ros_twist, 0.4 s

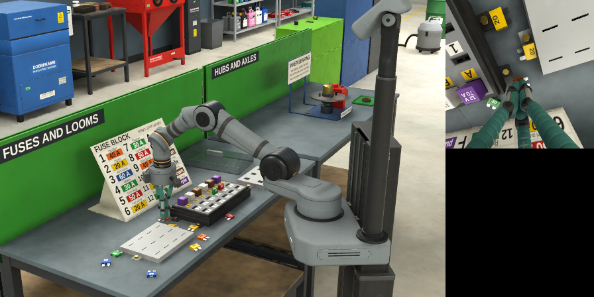R 558 -369 840, 0 0 -100, 16 99 0, 2. Base. Camera 426 1730 1875, -4 -94 -35, -100 4 0

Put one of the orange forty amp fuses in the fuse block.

twist: {linear: {x: 0.044, y: -0.002, z: -0.006}, angular: {x: 0.00, y: 0.00, z: 0.00}}
gripper: {position: 0.000}
cmd_vel: {linear: {x: 0.000, y: 0.000}, angular: {z: 0.000}}
